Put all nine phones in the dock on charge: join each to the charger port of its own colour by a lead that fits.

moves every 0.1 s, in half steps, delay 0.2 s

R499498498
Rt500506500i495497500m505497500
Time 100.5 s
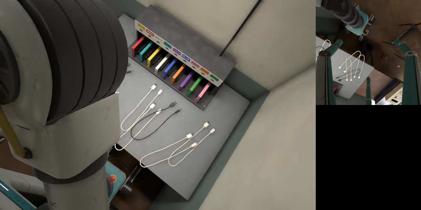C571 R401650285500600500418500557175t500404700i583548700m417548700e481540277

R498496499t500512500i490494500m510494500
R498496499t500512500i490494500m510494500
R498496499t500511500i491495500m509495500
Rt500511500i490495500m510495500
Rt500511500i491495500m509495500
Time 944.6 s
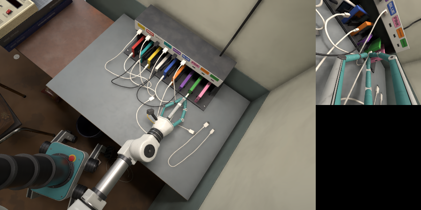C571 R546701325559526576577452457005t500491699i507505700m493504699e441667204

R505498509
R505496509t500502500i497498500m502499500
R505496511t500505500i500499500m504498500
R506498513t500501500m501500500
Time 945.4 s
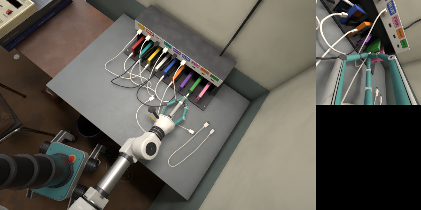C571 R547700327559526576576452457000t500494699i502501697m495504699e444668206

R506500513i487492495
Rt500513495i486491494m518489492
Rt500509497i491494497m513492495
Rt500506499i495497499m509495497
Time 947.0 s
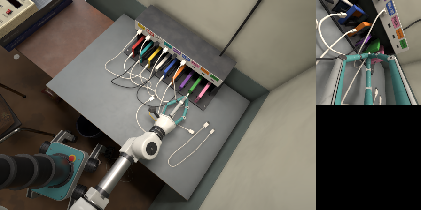C571 R547700327559526576577452457000t500494698i502502698m494504700e444667206

hold
Rt500506498i493495497
Rt500507498i492495497m511493495
Rt500508497i490494496m513492494
Rt500500501i501500502m502498500
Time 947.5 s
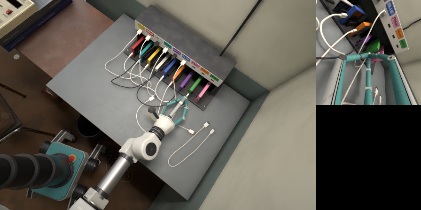C571 R547700326559526576576452457000t500493699i503502698m494504700e443667205

Rt500503501i499499502m504497500
Ri498498501m505497500
R496500499t500506500i495497500m506495499
Rt500507499i494496499m507495498
Rt500505498i495497498m506495497
R498500499t500510496i487493494m515490493
R497500497
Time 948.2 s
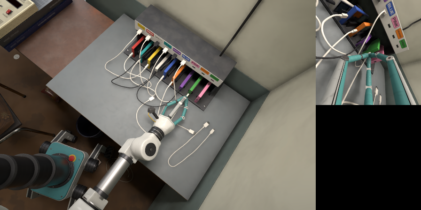C571 R546700326559526576577452457000t500496701i504502701m495505702e443667205

Rt500510496
Ri487492494
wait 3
Rt500508497i489493495m511491495
R498500501t500500498i497498496m503496496
Rt500491499i506503498m494502498
Rt500488500i509505499m490504499
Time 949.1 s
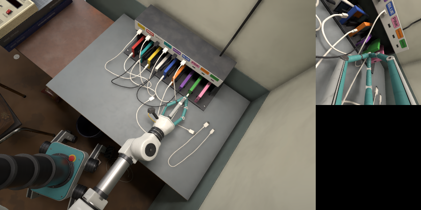C571 R546700326559526576577452457000t500496700i504503701m496505701e443667205

R495498497t500489500
R492492494t500495500m494502500
R488488489t500499500m498500500
R484482482
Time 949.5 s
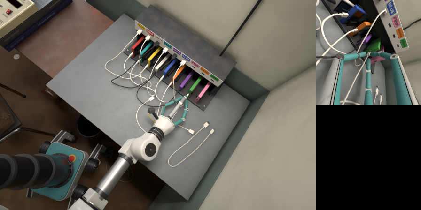C571 R546701325559526576577452457019t500483699i513507700m486508700e442667205

R478476473t500501500
R475470464t500502500m501500500
R477462457496500499500t500504499i494497498m506497498
R481456451490500501500t500501500i499500500m501500500e540448417
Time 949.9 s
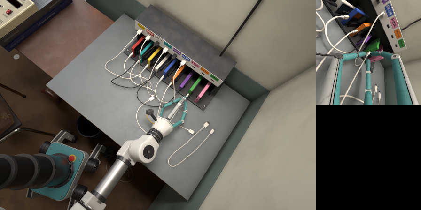C571 R544699323559526576577452457020t500483699i514508700m485508700e441666201

R489454449486502502500i501501500e569428407
R496454445482502503500e585414406
R505458444480502504500e592406415
R508462448479502506500e587406427
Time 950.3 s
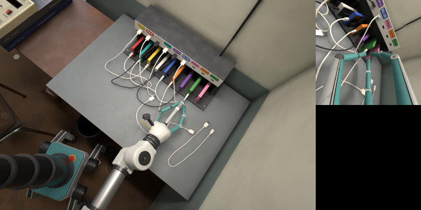C571 R541692315559531574577450459017t500485699i513507699m487507700e448656186

R506474463e565428452
Re536458475
hold
hold
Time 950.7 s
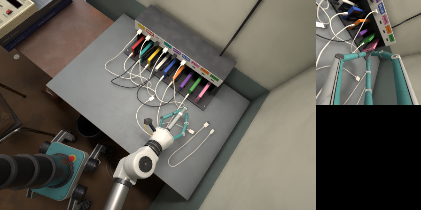C571 R542687307559539571578449464018t500485699i513508699m487508700e459644176

hold
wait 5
R501498502498500499500
R512496497497504497500e502504506
R534494488494508495500e499512511
